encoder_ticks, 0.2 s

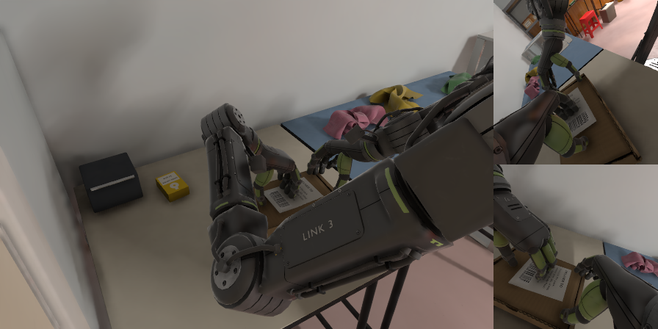R joints 57 19 -95 109 10 -77 115, 427 60 79, 12 36 -93, 99 -14 7, 75, tips 15 2 124, 21 92 125, 4 92 125, -13 91 122, -27 93 108. L joints 31 32 -28 88 76 -90 -68, 444 175 77, 1 1 -100, 10 100 1, 51, tips 15 -15 124, 21 -81 125, 4 -80 125, -13 -77 122, -28 -80 109. Torso joints 439. Base. Camera -68 534 616, 71 -40 -59, -51 -86 -3
2699,2261,964,3284,2160,1171,3351,75,15,2,124,21,92,125,4,92,125,-13,91,122,-27,93,108,2405,2411,1725,3055,2911,1026,1272,51,15,-15,124,21,-81,125,4,-80,125,-13,-77,122,-28,-80,109,439,0,0,2048

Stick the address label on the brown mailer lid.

2695,2263,965,3269,2180,1192,3347,77,15,2,124,21,92,125,0,94,126,-12,92,123,-27,94,107,2407,2412,1726,3051,2914,1024,1270,52,15,-14,124,21,-80,125,4,-82,125,-13,-80,122,-28,-81,109,438,0,0,2048
